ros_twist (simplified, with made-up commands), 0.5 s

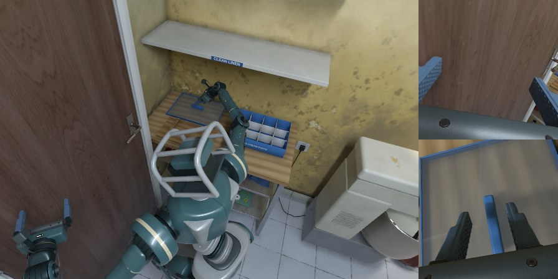R 582 -600 76, 64 23 -73, 34 -94 0, 44. L 326 395 344, 90 -44 -7, -44 -90 -5, 110. Base. Camera -267 357 1066, 42 -55 -73, -76 -65 5

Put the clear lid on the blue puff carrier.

right_twist: {linear: {x: -0.002, y: -0.002, z: -0.053}, angular: {x: 0.00, y: 0.00, z: 0.00}}
right_gripper: {position: 0.044}
left_twist: {linear: {x: 0.000, y: 0.000, z: 0.000}, angular: {x: 0.00, y: 0.00, z: 0.00}}
left_gripper: {position: 0.110}
cmd_vel: {linear: {x: 0.000, y: 0.000}, angular: {z: 0.000}}
